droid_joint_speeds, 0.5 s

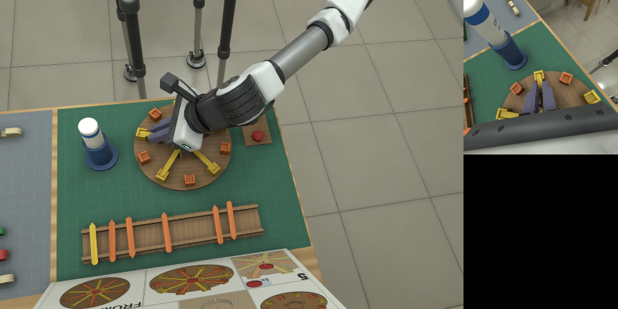R joints -46 84 96 111 63 63 62, 624 -210 33, -31 -59 -75, -89 47 0, 9. Torso joints 569. Camera 980 -266 694, -36 25 -90, 35 93 12

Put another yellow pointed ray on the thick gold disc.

[0.00, -0.01, 0.01, 0.00, 0.00, 0.00, 0.00, 0.78, 0.000]
